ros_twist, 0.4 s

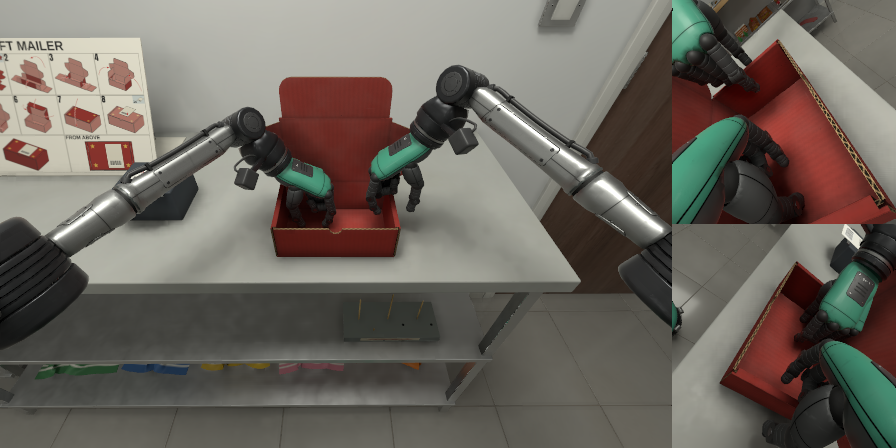R 563 -108 949, -2 -17 -99, 7 98 -17, 28, tips 15 19 125, 15 79 125, 6 44 68, -10 40 60, -22 40 54. L 578 44 898, 1 0 -100, -4 100 0, 19, tips 15 -23 125, 15 -70 126, 6 -43 75, -10 -40 66, -21 -39 60. Base. Head 0 38. Camera 127 0 1323, 72 0 -69, 0 -100 0

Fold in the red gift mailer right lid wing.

right_twist: {linear: {x: -0.013, y: -0.017, z: 0.099}, angular: {x: -0.11, y: 0.28, z: -0.58}}
right_gripper: {position: 0.066}
right_thumb: {thumb_x: 0.000, thumb_y: -0.052, thumb_z: -0.002}
right_index: {index_x: 0.001, index_y: 0.047, index_z: -0.003}
right_middle: {middle_x: 0.000, middle_y: -0.003, middle_z: 0.011}
right_ring: {ring_x: 0.000, ring_y: 0.001, ring_z: 0.006}
right_little: {little_x: 0.000, little_y: 0.000, little_z: 0.007}
left_twist: {linear: {x: 0.000, y: 0.000, z: 0.000}, angular: {x: 0.00, y: 0.00, z: 0.00}}
left_gripper: {position: 0.018}
left_thumb: {thumb_x: 0.000, thumb_y: 0.000, thumb_z: 0.000}
left_index: {index_x: 0.000, index_y: 0.000, index_z: 0.000}
left_middle: {middle_x: 0.000, middle_y: 0.000, middle_z: 0.000}
left_ring: {ring_x: 0.000, ring_y: 0.000, ring_z: 0.000}
left_little: {little_x: 0.000, little_y: 0.000, little_z: 0.000}
cmd_vel: {linear: {x: 0.000, y: 0.000}, angular: {z: 0.000}}
head: {pan: 0.00, tilt: 0.00}
